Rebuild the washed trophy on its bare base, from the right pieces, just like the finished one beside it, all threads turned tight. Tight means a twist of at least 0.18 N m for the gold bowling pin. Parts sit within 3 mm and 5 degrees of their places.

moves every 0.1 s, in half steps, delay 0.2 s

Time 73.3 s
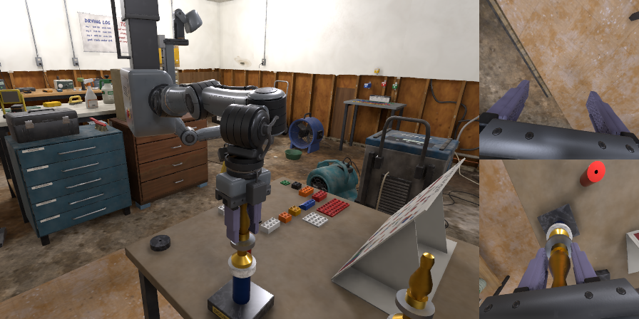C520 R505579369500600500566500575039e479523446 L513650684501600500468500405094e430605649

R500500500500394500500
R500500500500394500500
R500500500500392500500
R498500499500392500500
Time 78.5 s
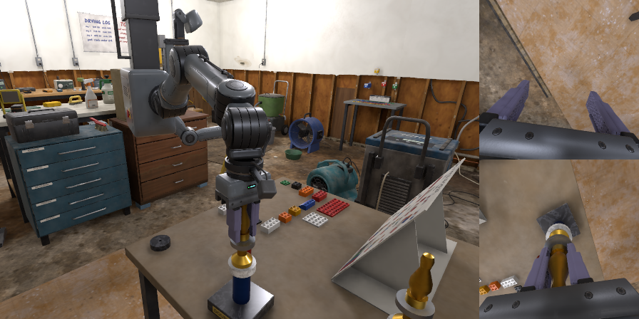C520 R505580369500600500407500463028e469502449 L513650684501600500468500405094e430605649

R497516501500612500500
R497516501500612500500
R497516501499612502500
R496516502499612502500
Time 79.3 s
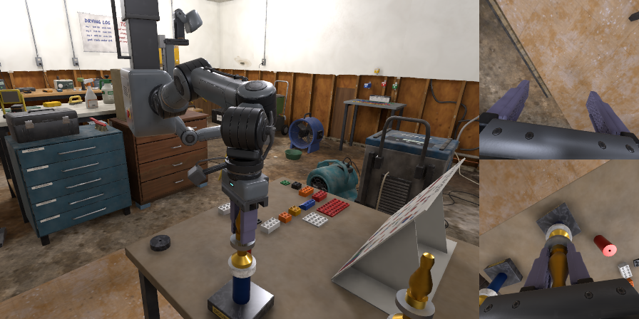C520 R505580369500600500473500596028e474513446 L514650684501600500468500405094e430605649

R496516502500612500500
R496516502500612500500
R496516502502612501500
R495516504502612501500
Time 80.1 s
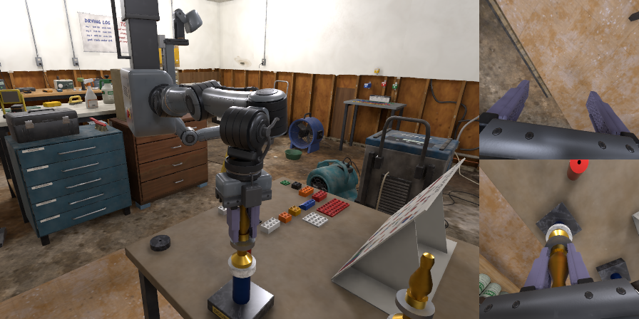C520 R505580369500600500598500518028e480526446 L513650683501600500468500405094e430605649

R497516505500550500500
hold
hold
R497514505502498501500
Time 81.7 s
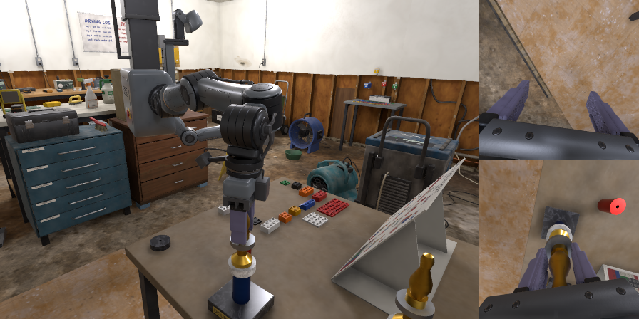C520 R505579369500600500510500599039e476516446 L513650684501600500468500405094e430605649

R500500500500394500500
R500500500500394500500
R500500500500394500500
R500500500500394500500
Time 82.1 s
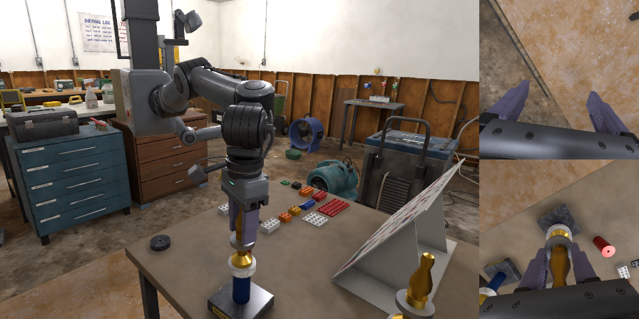C520 R505580369500600500427500569039e472509447 L513650684501600500468500405094e430605649

R500500500500394500500
R500500500501394498500
R500500500501394498500
R500500500498394499500
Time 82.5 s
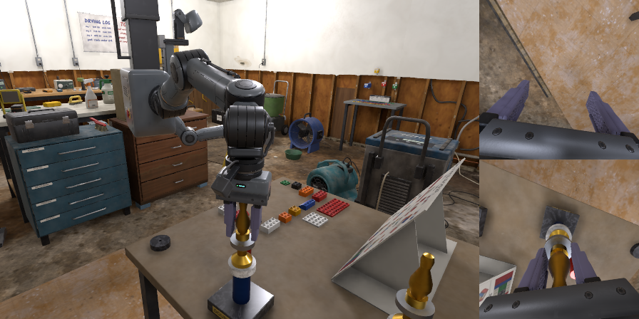C520 R505580369500600500400500505039e470504448 L513650684501600500468500405094e430605649

R501498498498394499500
R500500500500394500500
R500502500500394500500
R500500500501394498500
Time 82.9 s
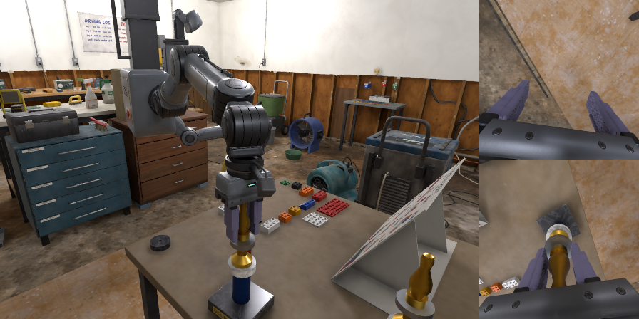C520 R505580369500600500435499424039e470501449 L513650684501600500468500405094e430605649

R500500500502394501500
R500500500500394500500
R500500500500394500500
R500500500500394500500
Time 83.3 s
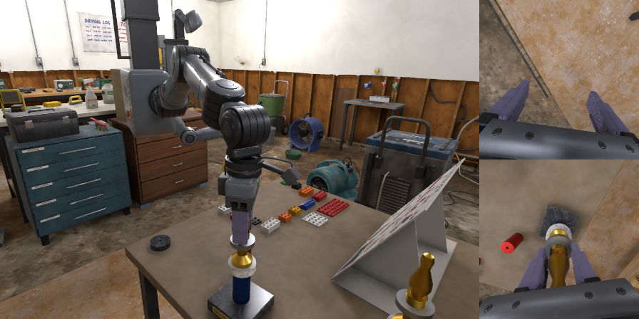C520 R505580369500600500501500400039e470502449 L513650684501600500468500405094e430605649

R500500500501394498500
R500500500501394498500
R500502500502394501500
R500500500500398500500
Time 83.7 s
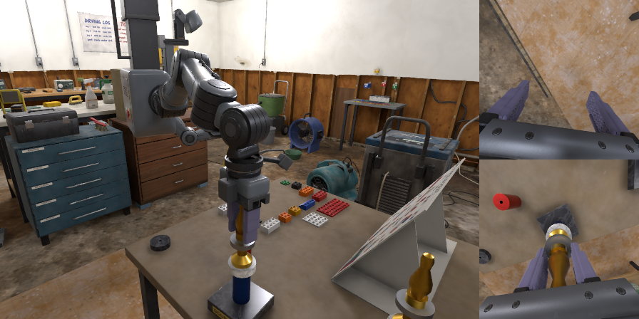C520 R505579369500600500573500432039e470506447 L513650684501600500468500405094e430605649

R502500501500412500500
R500500500500432500500
R500502500500462500500
hold
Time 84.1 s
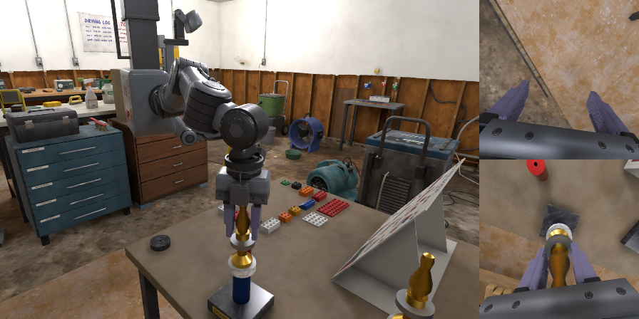C520 R505579369500600500600500492039e469512444 L513650684501600500468500405094e430605649

hold
hold
R499512502
R498520503500500500484
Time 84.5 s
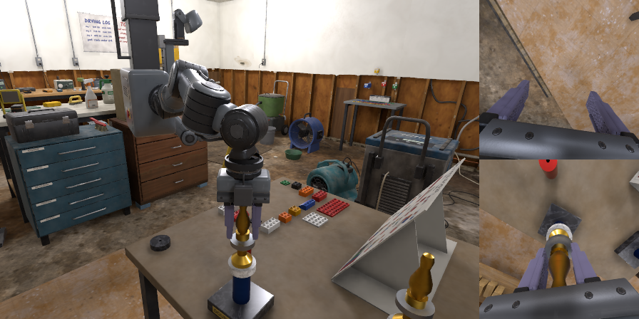C520 R505580369500600500600500497039e469512444 L513650684501600500468500405094e430605649

R498516503
hold
hold
hold
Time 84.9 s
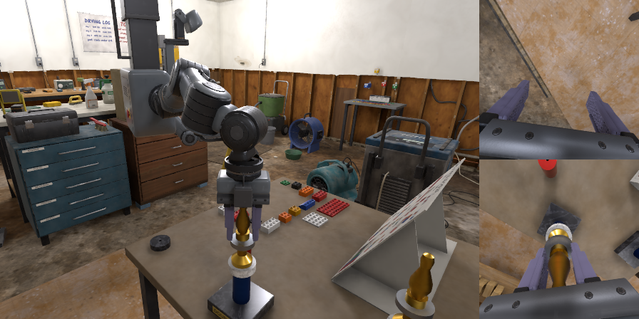C520 R505580369501600499600499497034e469511445 L513650684501600500468500405094e430605649

hold
R497518505502508501500
R497518505502536501500
R497518505503568499500
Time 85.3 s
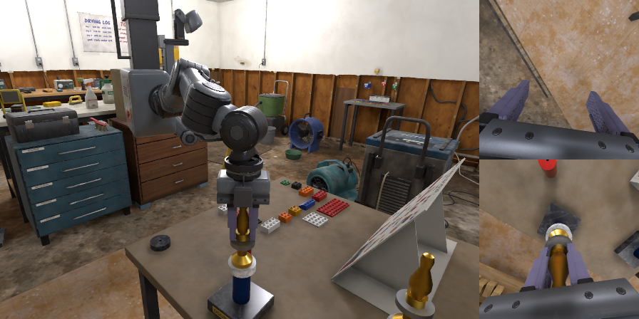C520 R505580369500600499600499492028e469511445 L513650683501600500468500405094e430605649

R497518505503592499500
R497518505503606499500
R499518506503610499500
R500516504503612499500
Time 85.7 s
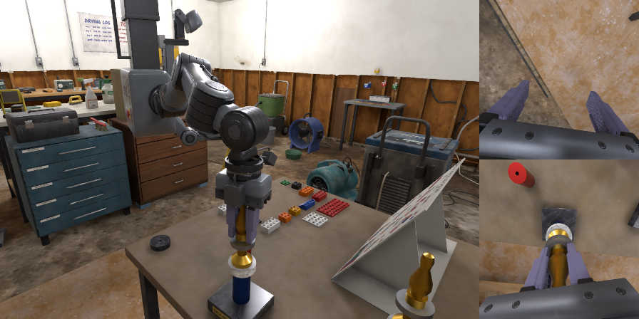C520 R505580369500600499578499437028e471507447 L513650684501600500468500405094e430605649

R500516504501612498500
R500516504501612498500
R500516504502612497500
R501516503501612498500
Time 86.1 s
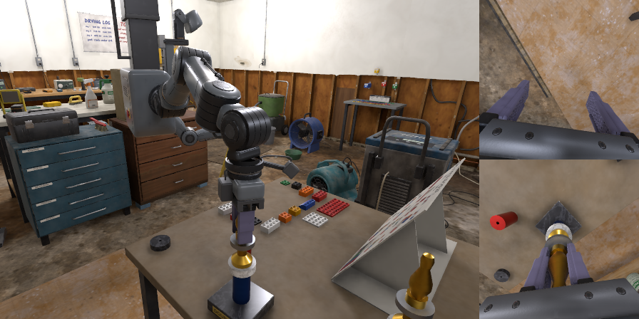C520 R505580369499600500506500400028e471503449 L513650684501600500468500405094e430605649

R501516503501612498500
R499516502499612497500
R499516502499612497500
R499516502498612499500
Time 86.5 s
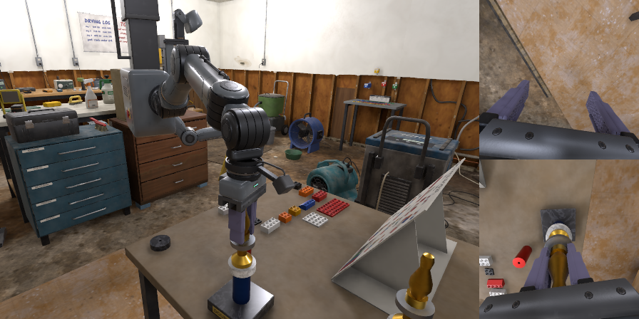C520 R505580369499600500430500428028e470501449 L513650684501600500469500405094e430605649

R499516502500614500500
R499516502500614500500
R499516502498612499500
R499516502498612499500
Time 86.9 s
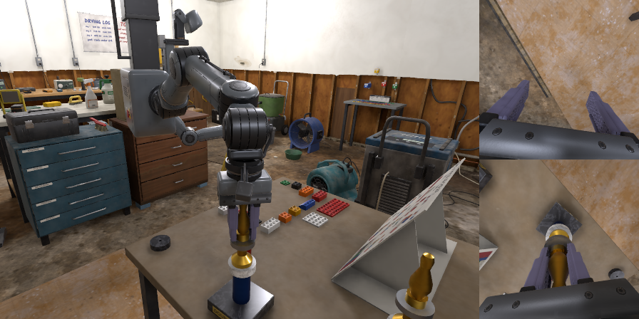C520 R505580369500600500400500504028e470503448 L513650684501600500468500405094e430605649

R497516501500612500500
R497516501500612500500
R498516503500612500500e507526492
R498516503500612500500
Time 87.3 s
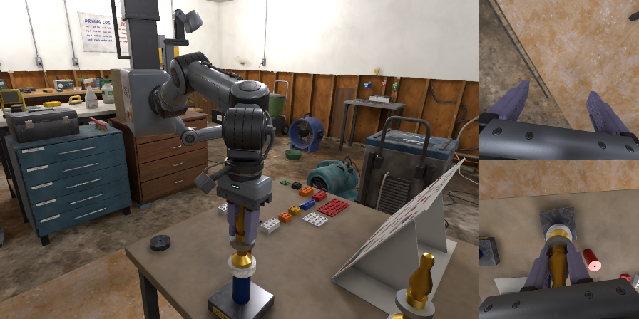C520 R505581369500600500436500577028e471508447 L513650684501600500469500405094e430605649

R496516502500612500500
R496516502500612500500
R498516503499612502500
R498516503499612502500
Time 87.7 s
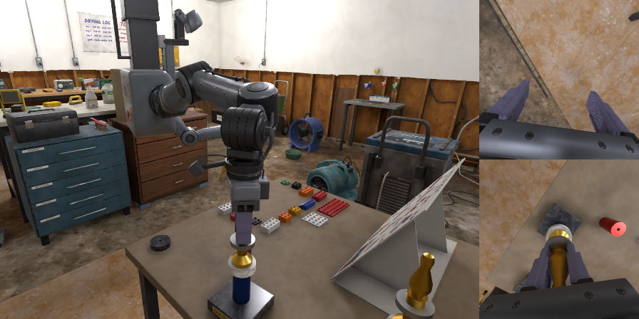C520 R505581369500600500514500599028e475515446 L514650684501600500468500405094e430605649

R496516502500612500500
R496516502500612500500
R498516503500612500500
R498516503500612500500
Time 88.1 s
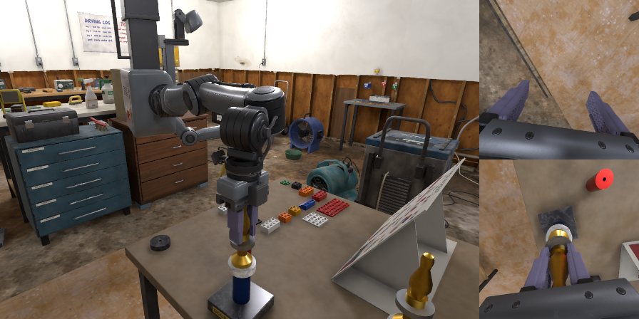C520 R505581369500600500588500547028e479523446 L513650683501600500468500405094e430605649

R498516503500602500500
R498516503500584500511
R498516503500550500500
hold
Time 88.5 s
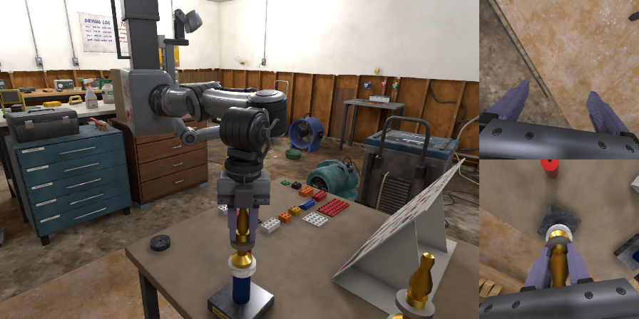C520 R505581369500600500599500486028e480526446 L513650683501600500468500405094e430605649

hold
R498514503502498501500
R499504502502486501500
R500496500500466500500
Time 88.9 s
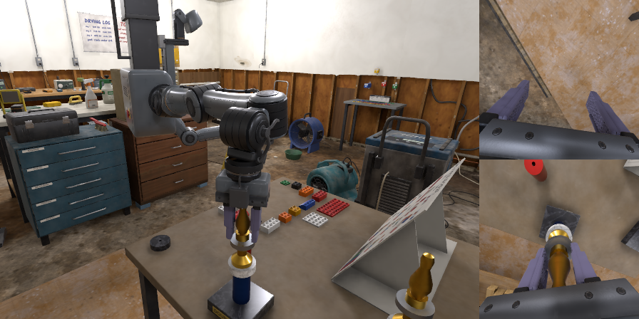C520 R505581369500600500598500479039e480526446 L513650684501600500468500405094e430605649

R501494498500434500500
R501494498500408500500
R500498500500396500500
R500500500500394500500
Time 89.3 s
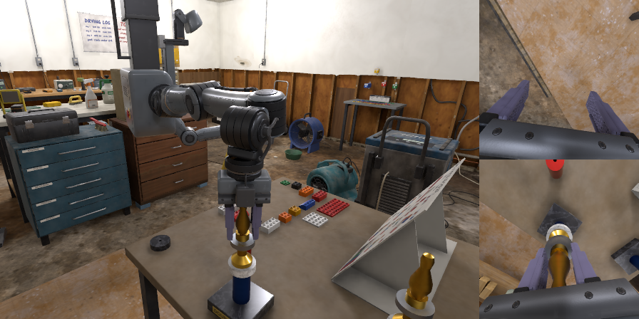C520 R505580369500600500597500525039e479524446 L513650684501600500468500405094e430605649

R500500500500394500500
R500500500500392500500
R500498500500392500500
R500498500500394500500
